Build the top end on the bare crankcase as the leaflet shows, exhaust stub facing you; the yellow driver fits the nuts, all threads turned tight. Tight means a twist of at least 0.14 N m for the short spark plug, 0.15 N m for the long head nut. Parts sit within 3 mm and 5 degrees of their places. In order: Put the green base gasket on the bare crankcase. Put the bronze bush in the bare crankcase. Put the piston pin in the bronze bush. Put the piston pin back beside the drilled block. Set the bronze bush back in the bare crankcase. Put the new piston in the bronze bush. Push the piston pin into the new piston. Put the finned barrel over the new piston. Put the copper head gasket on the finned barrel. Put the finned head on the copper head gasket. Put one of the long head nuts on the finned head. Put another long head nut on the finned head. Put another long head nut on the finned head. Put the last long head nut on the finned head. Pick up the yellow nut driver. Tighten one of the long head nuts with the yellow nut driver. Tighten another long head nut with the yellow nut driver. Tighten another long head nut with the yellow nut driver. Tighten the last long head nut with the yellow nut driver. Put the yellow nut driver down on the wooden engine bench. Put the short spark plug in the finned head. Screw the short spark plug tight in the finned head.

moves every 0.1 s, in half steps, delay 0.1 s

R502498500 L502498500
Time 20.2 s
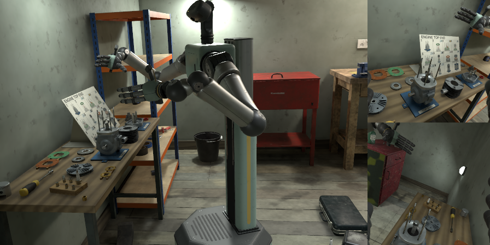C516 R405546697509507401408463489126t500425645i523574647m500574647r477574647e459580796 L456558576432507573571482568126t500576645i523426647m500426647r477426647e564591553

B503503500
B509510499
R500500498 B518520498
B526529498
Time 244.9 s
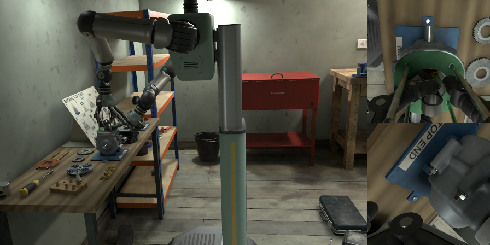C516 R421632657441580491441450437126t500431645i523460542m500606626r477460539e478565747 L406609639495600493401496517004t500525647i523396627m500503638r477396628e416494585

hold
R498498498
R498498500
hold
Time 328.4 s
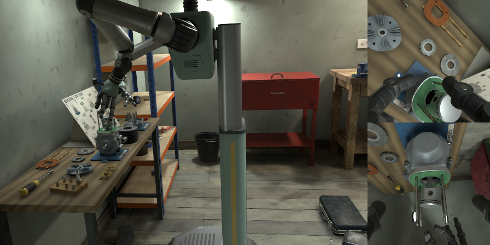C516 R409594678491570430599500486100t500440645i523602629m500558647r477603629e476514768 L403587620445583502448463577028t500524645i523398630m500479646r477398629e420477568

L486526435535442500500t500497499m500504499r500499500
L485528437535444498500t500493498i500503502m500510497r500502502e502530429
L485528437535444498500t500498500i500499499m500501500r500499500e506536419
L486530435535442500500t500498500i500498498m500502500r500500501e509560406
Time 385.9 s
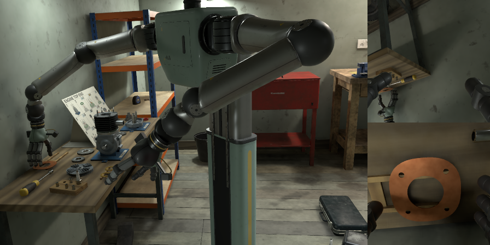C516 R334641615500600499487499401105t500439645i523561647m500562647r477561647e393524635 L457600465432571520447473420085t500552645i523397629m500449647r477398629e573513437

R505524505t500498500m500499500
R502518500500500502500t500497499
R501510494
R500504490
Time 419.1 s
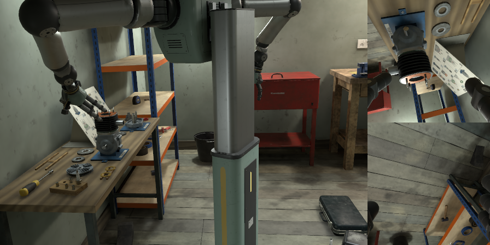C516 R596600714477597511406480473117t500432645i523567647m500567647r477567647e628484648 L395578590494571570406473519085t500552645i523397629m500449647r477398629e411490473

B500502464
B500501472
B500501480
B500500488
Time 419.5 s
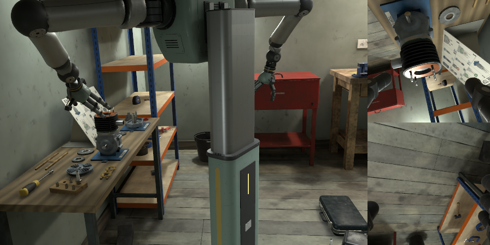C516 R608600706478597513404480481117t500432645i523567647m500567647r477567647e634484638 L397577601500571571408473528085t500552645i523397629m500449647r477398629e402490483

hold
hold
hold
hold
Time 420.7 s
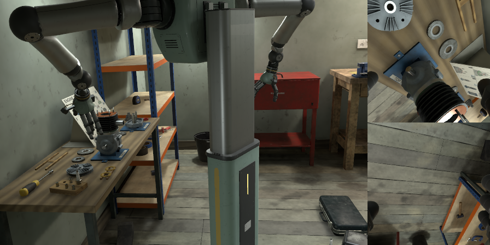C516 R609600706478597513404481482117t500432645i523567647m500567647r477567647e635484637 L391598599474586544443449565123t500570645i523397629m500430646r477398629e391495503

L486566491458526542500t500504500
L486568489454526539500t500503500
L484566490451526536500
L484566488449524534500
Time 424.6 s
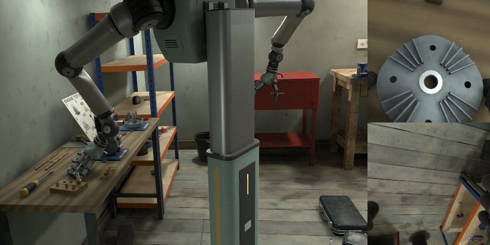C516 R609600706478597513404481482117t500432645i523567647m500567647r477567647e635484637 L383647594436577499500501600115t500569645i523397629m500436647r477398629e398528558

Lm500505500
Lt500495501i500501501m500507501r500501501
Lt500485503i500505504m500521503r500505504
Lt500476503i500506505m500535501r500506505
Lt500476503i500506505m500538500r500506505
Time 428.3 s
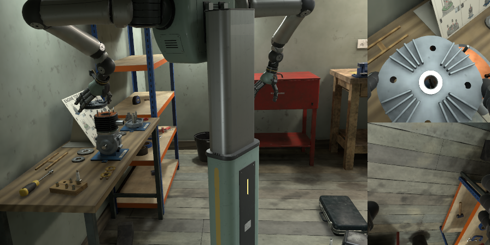C516 R609600706478597513404481482117t500432645i523567647m500567647r477567647e635484637 L399581628459577550578501562110t500567645i523423645m500439647r477422645e385484541

L506498510
L514500521
L523500536
L529500545
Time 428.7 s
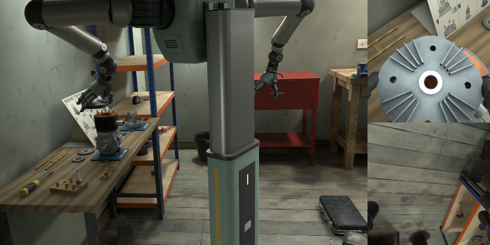C516 R609600706478597513404481482117t500432645i523567647m500567647r477567647e635484637 L401582633459577550578501562110t500567645i523423645m500439647r477422645e385485548

L530504548502500500500
L524508540
L514512520
L505512503
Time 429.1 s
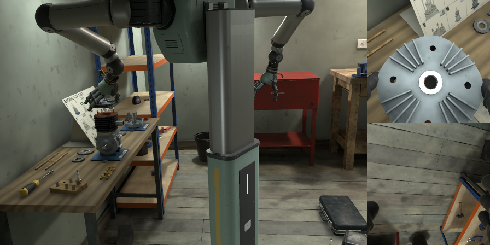C516 R610600706478597513404481482117t500432645i523567647m500567647r477567647e635484637 L406584643459576550578501562110t500567645i523423645m500439647r477422645e387488559

hold
L499498494
hold
hold
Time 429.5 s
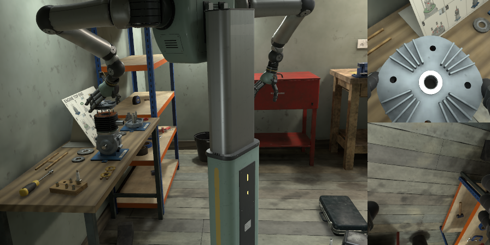C516 R609600706478597513404481482117t500432645i523567647m500567647r477567647e635484637 L406585642459576550578501562110t500567645i523423645m500439647r477422645e387489559

hold
L502498498
L502500498
L502502498
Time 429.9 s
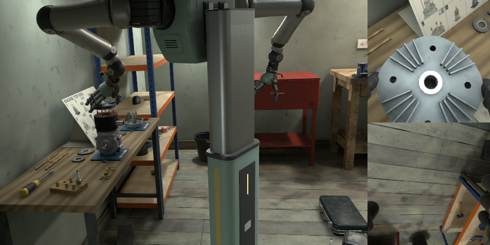C516 R609600706478597513404481482117t500432645i523567647m500567647r477567647e635484637 L406586643459576550578501562110t500567645i523423645m500439647r477422645e388489560

L503504497500498500500
L503506497
L502506498500500500500
L500508498
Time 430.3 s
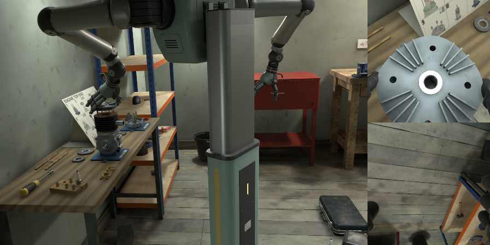C516 R609600706478597513404481482117t500432645i523567647m500567647r477567647e635484637 L406587643459576550578501563110t500566645i523423645m500439647r477422645e388490561

L501508496
L503508497
L503508497
L503508497
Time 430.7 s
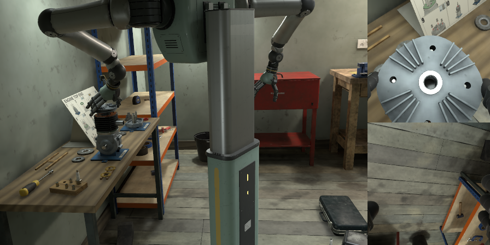C516 R609600706478597513404481482117t500432645i523567647m500567647r477567647e635484637 L406590643459576550578501563110t500566645i523423645m500439647r477422645e388492561

L501508496m500538499
L501508496
L500506498
L500506498
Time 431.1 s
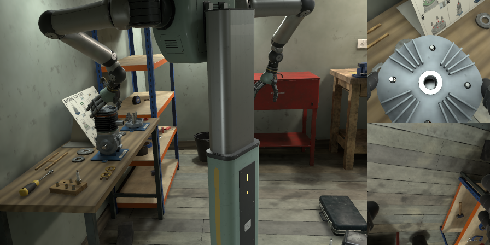C516 R609600706478597513404481482117t500432645i523567647m500567647r477567647e635484637 L406592643459577550578501562110t500566645i523423645m500439647r477422645e388493561

L503506497
L503506497
hold
L501496496
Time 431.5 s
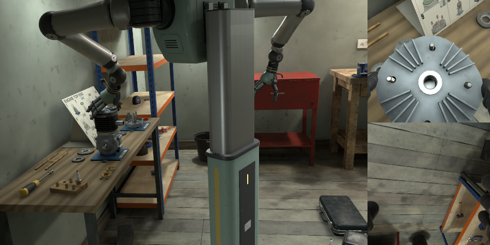C516 R609600706478597513404481482117t500432645i523567647m500567647r477567647e635484637 L406593643459576550578501562110t500566645i523423645m500438647r477422645e388494561

hold
hold
hold
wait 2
L500498498t500481503m500531501
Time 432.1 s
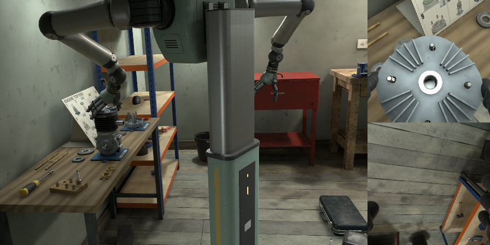C516 R610600706478597513404481482117t500432645i523567647m500567647r477567647e635484637 L406593643459576550578501562113t500567645i523423645m500437647r477422645e388494561

Lt500493502m500512502
Lt500501500m500499500
hold
Lt500501500
L501500496m500500501
Lt500502500m500499500
Lt500506500i500493496m500493500r500493497
Lt500506500i500486492m500490500r500486493
Lt500505500i500481488m500493500r500486492
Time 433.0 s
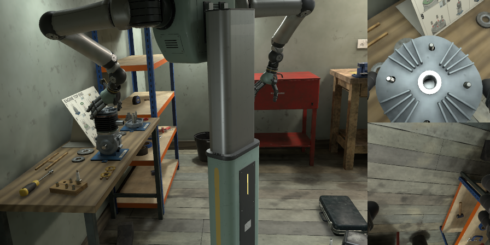C516 R610600706478597513404481482117t500432645i523567647m500567647r477567647e635484637 L406593643459576550578501562124t500572645i523419644m500431647r477418643e388494561

Li500484490r500487491
Li500488492r500490493
Li500493495r500491493
Lr500494495
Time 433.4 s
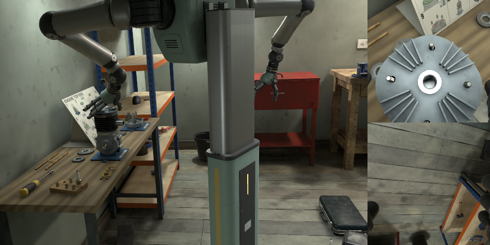C516 R609600706478597513404481482117t500432645i523567647m500567647r477567647e635484637 L406594643459576550578501562126t500576645i523400631m500426647r477402633e388494561

L500496498
L500480498i500499499r500498498
L501462496i500499499
L501454496
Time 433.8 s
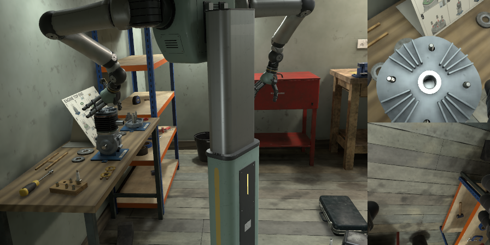C516 R609600706478597513404481482117t500432645i523567647m500567647r477567647e635484637 L407591643459576550578501562126t500576645i523398630m500426647r477398630e388492560

L500454498
L500470498
hold
hold
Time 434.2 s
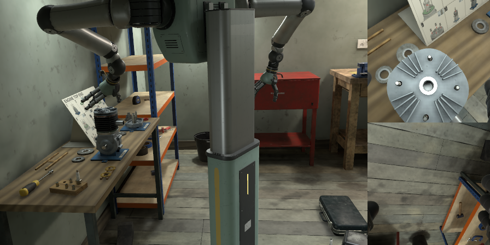C516 R610600706478597513404481482117t500432645i523567647m500567647r477567647e635484637 L407583643459576550578501562126t500576645i523397629m500426647r477397629e388489560

L498498498
hold
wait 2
L501498496
hold
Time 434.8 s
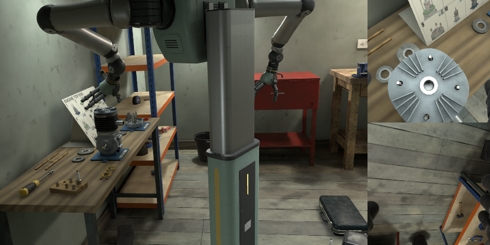C516 R610600706478597513404481482117t500432645i523567647m500567647r477567647e635484637 L407583643459576550578501562126t500576645i523397629m500426647r477397629e388489560

hold
L495496474500494498500t500499500m500501500
L489494448499486496500t500495500m500505500
L481492422497476495500t500492500m500508500
L477490403497470493500t500490500m500510500
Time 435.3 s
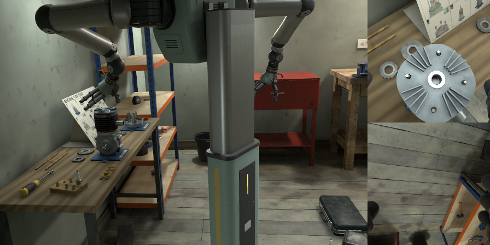C516 R609600706478597513404480482117t500432645i523567647m500567647r477567647e635484637 L405583636457578546574500568125t500572645i523397629m500430647r477397629e386488555

L474490394497466493500t500490500m500510500
L473492392495466493500t500491500m500510500e495484460
L473496393495466493500t500493499m500511499e493484457
L473506393495464493500t500494499m500511499e494494454
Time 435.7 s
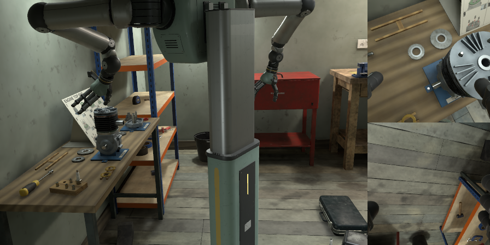C516 R610600706478597513404481482117t500432645i523567647m500567647r477567647e635484637 L400581613452581533555498584101t500561646i523397629m500442647r477397629e385486544

L477532403497464495500t500494499m500511500e497514467
L478556413497464497500t500493500m500511501
L481574422496466499500t500492500m500511501
L481580428498466502500t500491500m500512500
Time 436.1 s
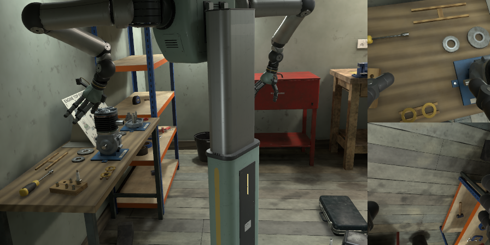C516 R609600706478597513404481482117t500432645i523567647m500567647r477567647e635484637 L395589593448583518531498595081t500554645i523397629m500456647r477397629e385492538

L483584429500466502500t500491500m500512500
L483582429500466502500t500491500m500512500
L483580429500466502500t500491500m500511500
L483582429500466502500t500491500m500512500e510546492
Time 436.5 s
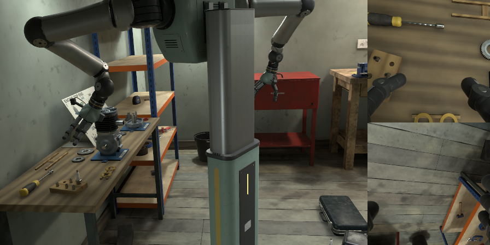C516 R609600706478597513404481482117t500432645i523567647m500567647r477567647e635484637 L391607578444583503505500600058t500545645i523397629m500470647r477397629e386503535

L483582431500466502500t500491500m500512500e513552480
L484578433500468502500t500490500m500506500e515554469
L486564442500474502500t500489500m500505500e514542474
L491544459500482502500t500488500
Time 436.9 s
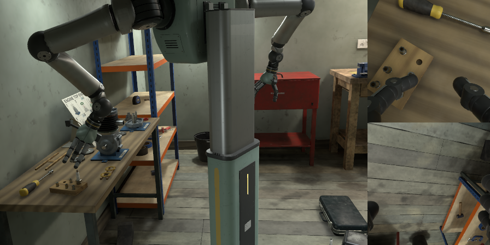C516 R609600706478597513404481482117t500432645i523567647m500567647r477567647e635484637 L387625563444582489480500598036t500535645i523397629m500481647r477397629e389514531

L497522477500490500500t500487500
L500506492t500498499m500504498
Lt500492498i500503503m500513495r500503503
Lt500497500i500500499m500499500r500499500
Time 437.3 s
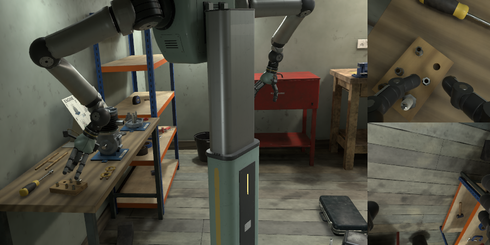C516 R609600706478597513404481482117t500432645i523567647m500567647r477567647e635484637 L386629559444582485474500597022t500525645i523397629m500485646r477397629e390515530

L500500498500502500500t500496500
L499506496500508500500i500499499m500494502r500499499e502498484
L499514494500516500500t500494498i500499499m500509497r500501501e501496467
L498526489500524500500t500499500i500497497m500499500r500499499e499490467
